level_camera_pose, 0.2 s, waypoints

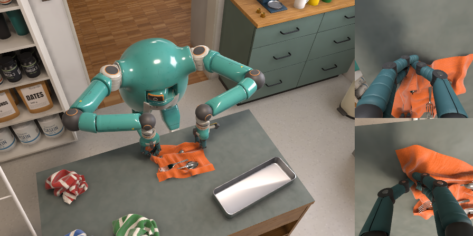R -130 1216 836, 0 100 1, 94 -1 33, 0, tips 0 -7 146, 12 5 148, -12 7 148. L 103 1219 886, -1 100 0, 28 1 -96, 0, tips 0 1 144, 12 2 145, -12 -3 147. Base. Camera 2101, -1 76 66, 100 1 0
R468804459500600501594499533000t500500500i500500500m500500500 L526805471499600500528501404000t500500500i500500500m500500500 B500500500

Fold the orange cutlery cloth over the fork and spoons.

Rt500523487i500480489m500479489 Lt500481488i500513493m500517491
